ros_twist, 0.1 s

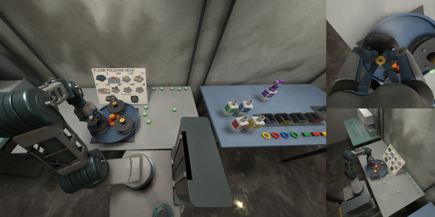R 383 -288 140, 0 1 -100, -94 -33 0, 23, tips 0 -21 157, 21 0 157, 0 21 156, -21 0 157. Base. Head -90 52. Camera -60 88 744, 0 -62 -79, -100 0 0

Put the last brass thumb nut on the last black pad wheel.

twist: {linear: {x: 0.000, y: 0.000, z: 0.000}, angular: {x: 0.00, y: 0.00, z: -2.26}}
gripper: {position: 0.008}
thumb: {thumb_x: 0.000, thumb_y: -0.081, thumb_z: 0.045}
index: {index_x: 0.120, index_y: -0.010, index_z: 0.090}
middle: {middle_x: 0.005, middle_y: 0.120, middle_z: 0.095}
ring: {ring_x: -0.125, ring_y: -0.005, ring_z: 0.095}
cmd_vel: {linear: {x: 0.000, y: 0.000}, angular: {z: 0.00}}
head: {pan: 0.00, tilt: 0.00}
